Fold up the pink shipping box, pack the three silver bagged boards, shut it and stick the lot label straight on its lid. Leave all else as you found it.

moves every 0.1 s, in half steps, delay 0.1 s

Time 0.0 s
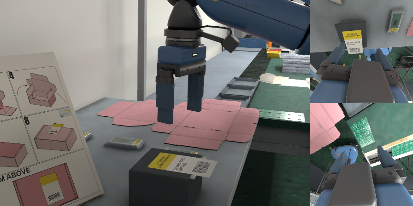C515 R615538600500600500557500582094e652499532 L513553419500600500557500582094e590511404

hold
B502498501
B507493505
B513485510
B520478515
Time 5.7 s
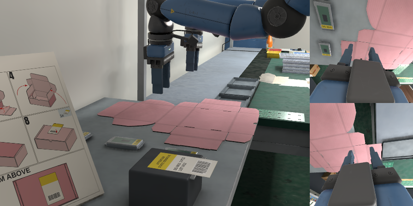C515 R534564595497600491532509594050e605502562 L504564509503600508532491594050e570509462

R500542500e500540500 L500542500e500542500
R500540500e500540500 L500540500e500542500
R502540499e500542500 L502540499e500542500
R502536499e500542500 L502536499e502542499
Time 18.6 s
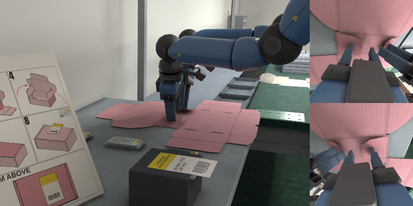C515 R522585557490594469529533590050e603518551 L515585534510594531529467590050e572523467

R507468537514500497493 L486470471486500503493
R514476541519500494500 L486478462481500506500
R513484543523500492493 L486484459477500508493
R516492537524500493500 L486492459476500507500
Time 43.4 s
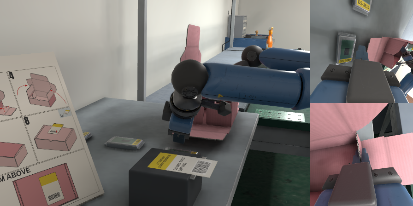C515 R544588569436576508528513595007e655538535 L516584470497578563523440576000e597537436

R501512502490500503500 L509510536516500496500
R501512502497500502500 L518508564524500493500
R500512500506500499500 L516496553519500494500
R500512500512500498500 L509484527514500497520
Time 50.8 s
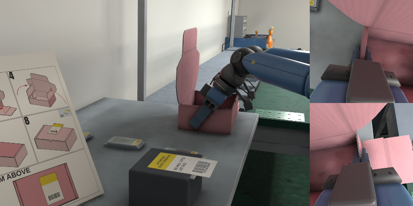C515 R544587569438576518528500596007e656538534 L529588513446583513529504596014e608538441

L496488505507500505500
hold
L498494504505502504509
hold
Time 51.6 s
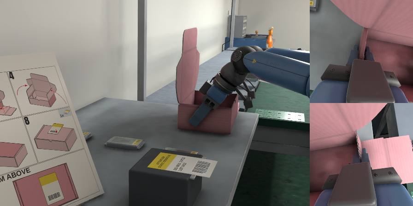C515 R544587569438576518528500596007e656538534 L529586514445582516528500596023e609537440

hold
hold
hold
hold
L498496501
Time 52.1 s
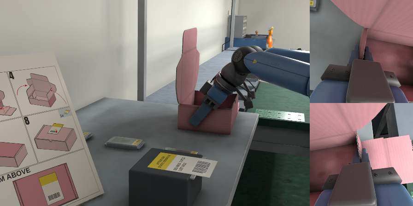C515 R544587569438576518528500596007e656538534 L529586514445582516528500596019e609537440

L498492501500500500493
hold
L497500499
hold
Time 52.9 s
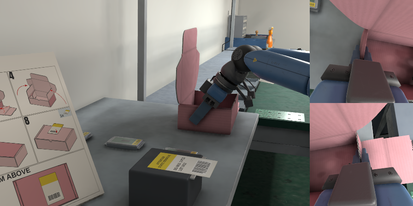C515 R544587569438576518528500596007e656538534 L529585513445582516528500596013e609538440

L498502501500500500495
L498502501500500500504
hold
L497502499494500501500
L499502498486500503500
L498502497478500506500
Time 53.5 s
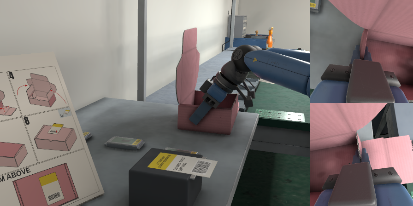C515 R544587569438576518528500596007e656538534 L529585513444582514528503596013e608537440

L498504497474500508500
L496504497482498505504
L498504501496498500504
L499504503507498496500
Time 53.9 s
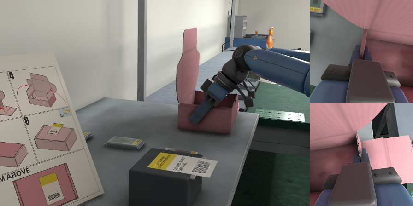C515 R544587569438576518528500596007e656538534 L529584513443581509528509595015e607537442

L497504504513500495500
L499502503511500496504
hold
L498500501502500499504
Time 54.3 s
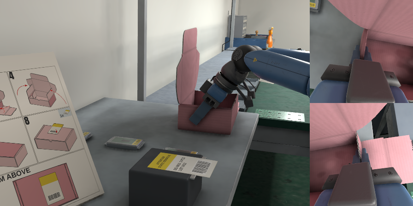C515 R544587569438576518528500596007e656538534 L529585513445582516528501596013e609538440

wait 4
L498502501500500500508
L498506501
L498508501
L498512501
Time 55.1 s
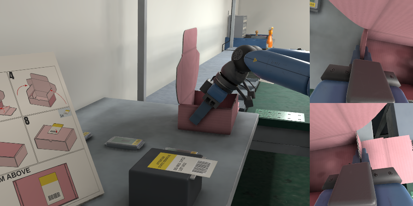C515 R544587569438576518528500596007e656538534 L529585513445582516528500596013e609537440

L498524501
L497536499
L497542499499500498508
L498542501
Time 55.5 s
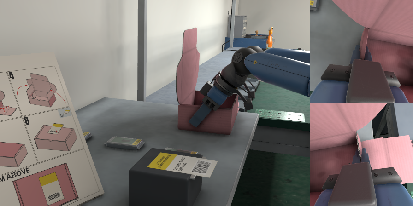C515 R544587569438576518528500596007e656537534 L529587513445582516528500596014e608537440

L497546499
L496548500
hold
L496540500
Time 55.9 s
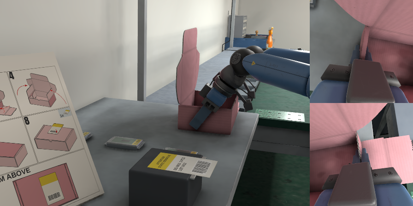C515 R544587569438576518528500596007e655537535 L529588513447584516528500596014e608537441

L495524498
L494508501
L494504501
hold
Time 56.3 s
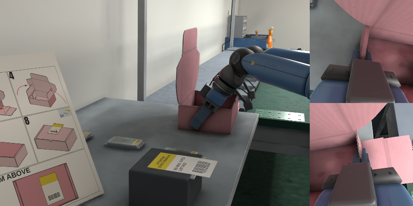C515 R544587569438576518528500596007e656538534 L529588513447584515528500596014e608538441

hold
R501510502500500500517 L497506502501500506504
R501506502
R501502502
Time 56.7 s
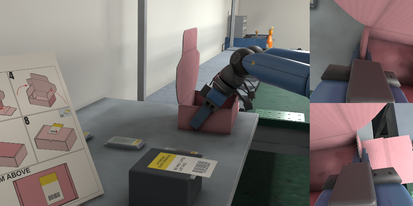C515 R544587569438576518528500596007e656538534 L529588513447583515528500596014e608538441

R503492501499500498500
R511456499492500491500
R519426501483500482503
R520438519475498480500
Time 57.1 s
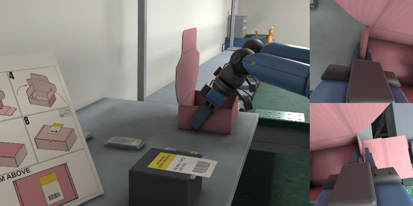C515 R546579569443581513529504596024e655538535 L529588513447583515528500596014e608537440

R518466540468496479500
R517496562463494479493
R515516579459492480500
R515522583455490482496
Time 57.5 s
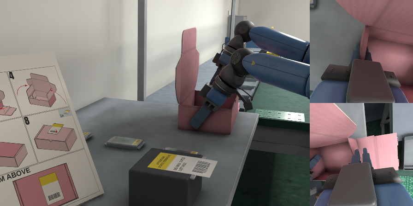C515 R550576581457589487527526593012e641536545 L529588513447583515528500596013e608537440

R515522583456490483500
R517522587463492487497
R521520589469496490500
R526520591477500499500
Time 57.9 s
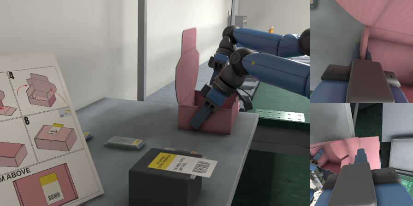C515 R554581601467585458525550583000e628526566 L529588513447583515529500596013e608537440

R526520586485502506500 L496506500503500505500
R518520552491502505500 L496506500507500505500
R505516513494502501500 L495506498513498502500
R499516498 L495506498515498503500
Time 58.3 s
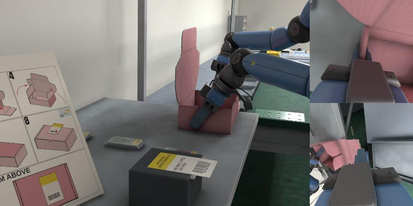C515 R558585613463579451524559577000e625519578 L529588513448583519529496596013e609538439

R498514497498500501500 L496506497515498503500
R498514497496500500500 L496506497516500500500
R496514493494500501500 L496506497514500501500
R486508462484500504500 L497506499509500504500
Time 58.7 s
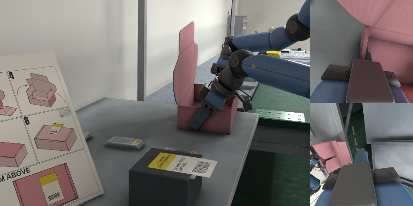C515 R558587611462577448523562575000e624518580 L529588513450583527528486595013e611538437

R478498432476500507500 L497506499503500505500
R485486444481500506500 L497508502497500506500
R493478472487500505520 L497508502492500509500
R496474484489500504500 L498508501490500510500
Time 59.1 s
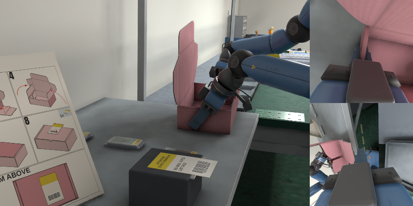C515 R555585601459567438520573566000e624520577 L529588513450583525528489595013e610538438

R497472486489500501540 L498508501489500509500
R494458478494500501540 L498508504487500510500
R489442465497500502540 L498506501488500511500
R485444449500500500540
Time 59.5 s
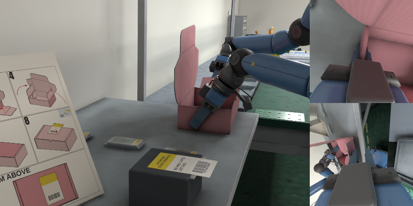C515 R553575595458563435519576562038e627524572 L529588514447583517529498596013e609538440

R479456438504500500535 L499508498497498506500
R477474430512500498500
R478490428520502495508
R479500429532504496500
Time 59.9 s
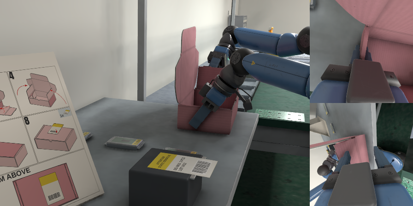C515 R549569581459571442521569569075e630530559 L529588514447583516528500596013e608537440

R480504436539506496500
R482510444543508499500
R484514452545508502500
R487522461545508507500
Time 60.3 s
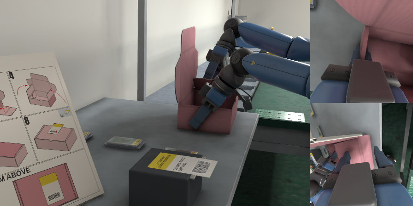C515 R545571568457586471527543586074e637535545 L529588513447583516528500596013e608537441

R490530471546508508493
R495536482547506510500
R498540492545504511500
R501540502539502512500
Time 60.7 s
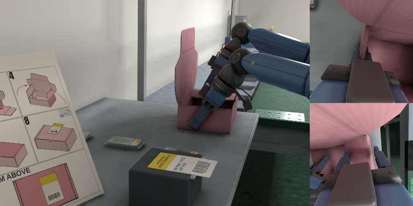C515 R543578563450586504529513595067e648537537 L529588513447583515528500596013e608537441

R503538510532500512493
R504532516517500506500
R505522518505500502493
R505510518
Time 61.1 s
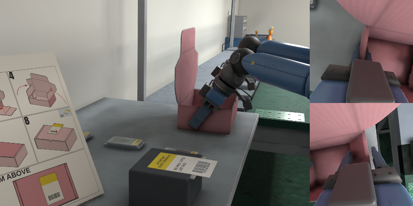C515 R544584566445582516529500596054e653538535 L529588513447583516528500596013e608537441

R504504516502500499493
R502502512
R499500507500500500493
R500500504502500499500
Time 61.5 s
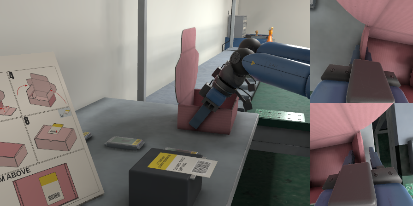C515 R545584568445582517529500596040e654538535 L529588514447583516528500596013e608537440

R499500503503502498493
R499500503511502496500
R501502506519500494493
R502504508520500495500
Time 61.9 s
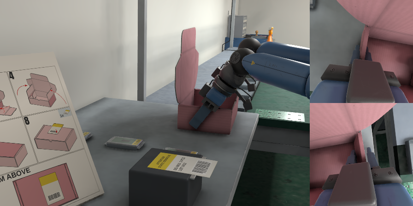C515 R545584568447582523529492595031e653538535 L529588514447583516529500596013e608537441

R501506511519500494500
R501506511515502494500
R501508511510502497493
R501508506501502497500
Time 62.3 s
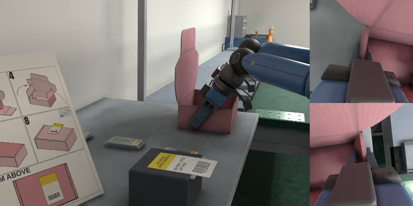C515 R545584568447581526528488595029e654538535 L529588514447583516528500596013e608537441

R500508504493504499493 L498506497501500506500
R500508504496502500500
R499508503502502499493 L496506498
hold
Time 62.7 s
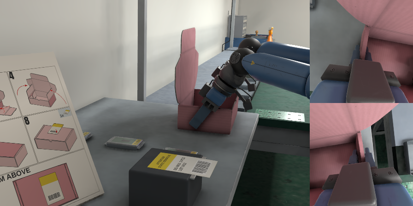C515 R545584569446582521528494596022e653538535 L529588514447583516528500596013e608537441

hold
R499508503505502497493
R500508500502502499500
R500506500494502501500
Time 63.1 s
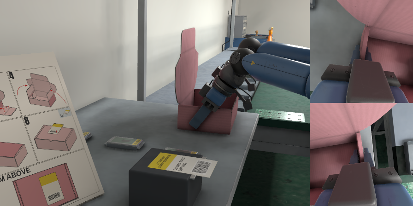C515 R545584569446582520528495596017e653538535 L529588514447583516528500596013e608537441

R499506498492502502493
R499506498496502500500
R498506497500502500495
hold
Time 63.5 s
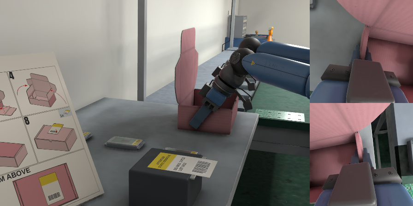C515 R545584569445582517529500596013e653538535 L529588514447583516528500596013e608537441

R498506497500500500495
hold
hold
R499508498500500500508
R498512501
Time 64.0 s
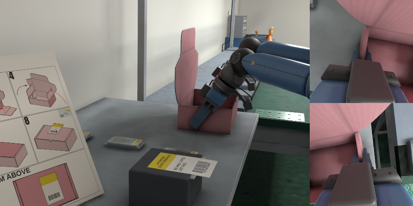C515 R545584569445582517529500596013e653538535 L529588513447583516528500596013e608537441

R498514501
R498518501
R498528501499500498500
R499540503499500498508
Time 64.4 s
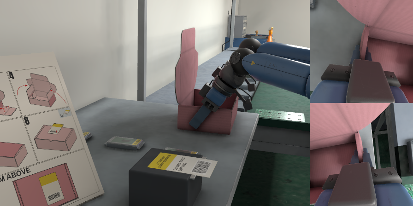C515 R545585569445582517528500596014e653537535 L529588513447583516528500596013e608537441

R499546503
R498538501
R498544501
R499546503
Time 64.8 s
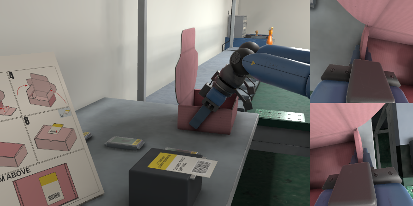C515 R545588569446583516528500596014e652537536 L529588513447583516528500596013e608537441

R498544504
R498540504
R498524504
R498508504
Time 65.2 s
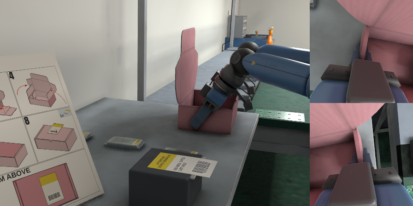C515 R545588569447583516528500596014e652537536 L529588513447583516528500596013e608537441

R497504502
hold
hold
R497506502502500503504
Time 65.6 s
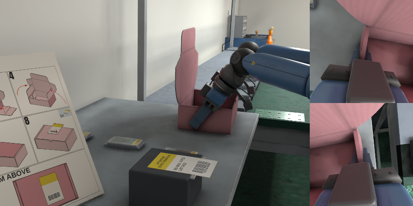C515 R545588569446583516528500596014e652538535 L529588513446583516528500596013e608538440

R497506502
R496502500502502503500 L495504498500502504500
R495498496502504503500 L490500494500504504500
R495498482500510504500 L478500485500510504500
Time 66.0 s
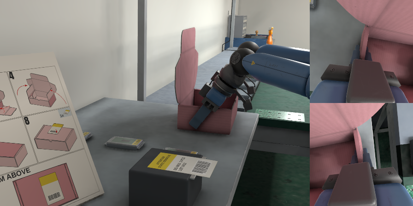C515 R545588568446583517529500596013e653538535 L528588513446583516529500596013e608538440

R494500469502516503500 L468502477500516504500
R494500462501518502500 L465502471499518503500
R495502464501516502500 L465504471501516502500
R496506477501512502500 L476508482501510502500
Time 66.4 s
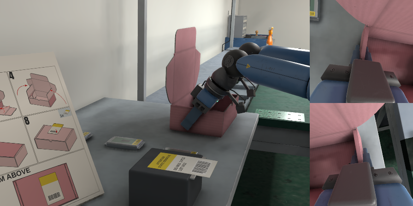C515 R544588561448582523541500591014e653538535 L521587508448582523540500592013e609538439

R497508490 L489512492499506503500
R499508498
L496510498
hold
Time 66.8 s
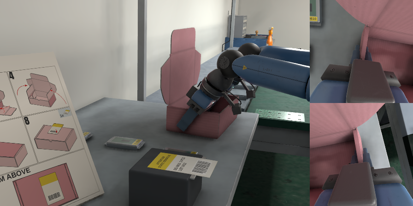C515 R544588560449583524542500591013e652537535 L520588507449583523542500591013e608537439

hold
R500500500502502503509 L496504498502502503508
R500494500502502503511 L496498498502502503510
R498488501 L497492499
R498478501502500503513 L499484498501500502503
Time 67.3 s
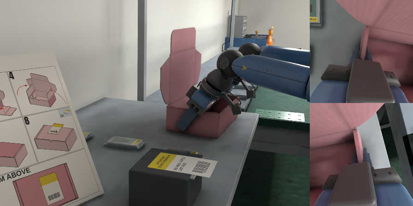C515 R544587559449583524543500590017e653538535 L519587507449582524542500591023e609538439

R507452496 L505456497
R516424496500500500500 L513430495
R525416500 L514420488
R535424510498500497500 L510426474498500497529
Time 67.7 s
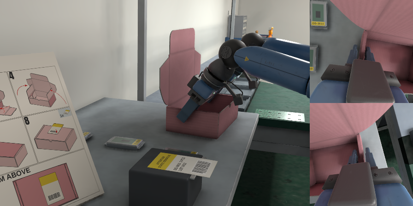C515 R546574559448582524543500590026e655538534 L521576506448582524542500591026e610538437

R555446529495500491500 L504454445492496482500
R572468547495500487500 L494484421486494467539
R580478556494500485500 L489502407482494460500
R584482558494500485503 L488510401482494460500
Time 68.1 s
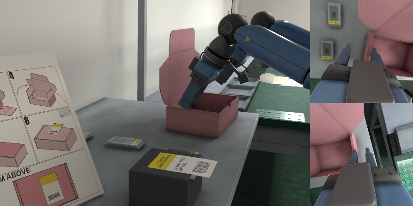C515 R560563566454586522542500591026e660538533 L521567492463591517540499592076e605537440

R585482557494500485500 L485518400484494463500
R585482557494500485500 L483522401486494467500
R582484555494500485500 L483524409487496468500
R571486549494500485500 L484522419487496473500
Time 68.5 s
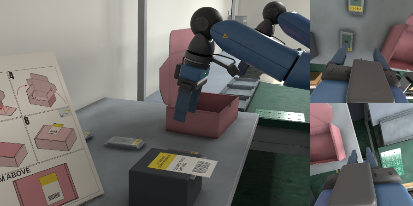C515 R578559579463592517542500591029e662537531 L518571470488599505536499593079e596536442

R546490533 L490516446490496483500
R523496517499502494500 L494508473495498491500
R510498506
R502500503 L501500497
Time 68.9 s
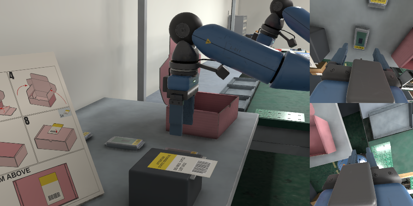C515 R587557585469594514543500590029e661537531 L516574461500600500535500594079e591535441

R501500502
hold
hold
hold
hold
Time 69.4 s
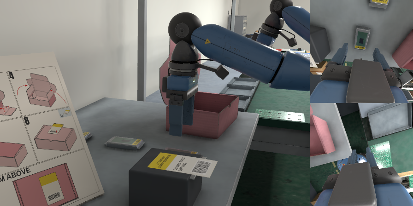C515 R587557585470594515543500590029e661537531 L516574460500600500535500594079e591535441

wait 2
L500544500
L497584499500500500497
L499584498
L500562500
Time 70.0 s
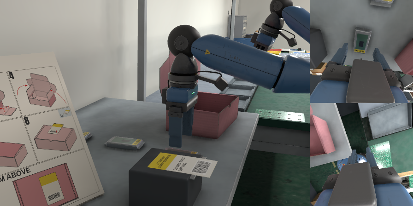C515 R587557585469594515543500590029e661538531 L516586460500600500535500594079e593536441

L500534500
hold
hold
L502498499500500500497
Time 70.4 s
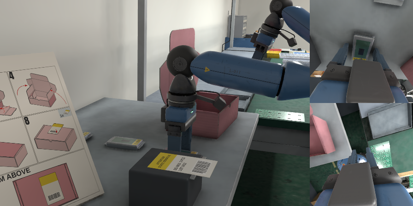C515 R587557585469594515543500590029e661537531 L516592460500600500535500594076e594536441

hold
L500500500500500500497
hold
L500500500500500500497
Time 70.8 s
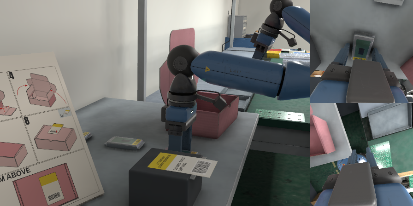C515 R587557585470594515543500590029e661537531 L516592460500600500535500594070e594536441

hold
L500500500500500500497
hold
L500498500500500500497
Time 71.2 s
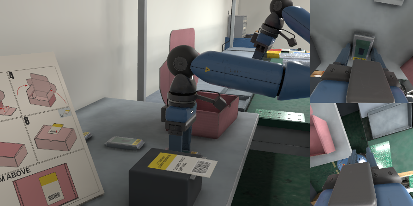C515 R587557585469594515543500590029e661537531 L516592460500600500535500594064e594536441

hold
L500500500500500500497
hold
L500500500500500500497
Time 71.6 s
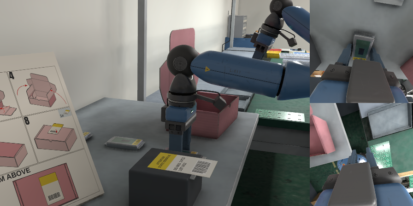C515 R587557585469594515543500590029e661537531 L516592460500600500535500594058e594536441

hold
L500500500500500500497
hold
L500498500500500500497
